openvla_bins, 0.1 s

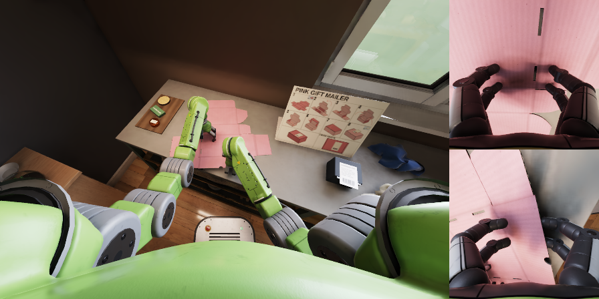R 45 73 802, 4 32 95, -25 92 -30, 46, tips 18 -31 130, 18 31 131, -18 33 131, -18 -31 130. L -115 -68 878, 0 49 87, -100 2 -1, 81, tips 18 48 147, 18 -49 146, -18 -48 147, -18 48 146. Base. Head 0 60. Camera 742, 0 -50 -86

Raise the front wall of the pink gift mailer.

129 128 128 127 128 127 94 128 128 128 128 128 128 128 127 127 128 128 128 128 128 128 128 128 128 160 128 128 128 128 128 128 128 128 128 128 128 128 128 128 128 128 128
